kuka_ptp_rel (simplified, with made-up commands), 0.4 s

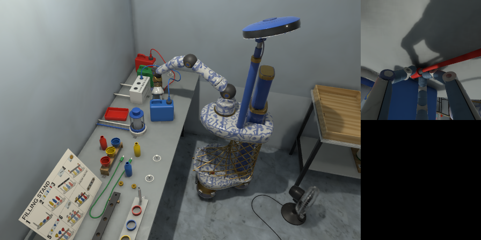R joints 6 52 -9 80 35 69 133, 566 9 20, -15 47 -87, -96 -28 1, 9, tips 0 -19 146, 7 7 142, -4 7 143. Torso joints 482. Base. Camera 97 1620 1415, 13 -72 -68, -98 -21 3

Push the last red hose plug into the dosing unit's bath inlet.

PTP_REL {A1 -0.57, A2 -5.36, A3 -1.07, A4 -1.30, A5 -1.30, A6 5.99, A7 3.25}
GRIP(25.7)
SET_thumb({thumb_x 0.0, thumb_y -2.4, thumb_z 2.2})
SET_index({index_x 2.3, index_y 0.5, index_z 4.9})
SET_middle({middle_x -7.1, middle_y 0.4, middle_z 12.3})
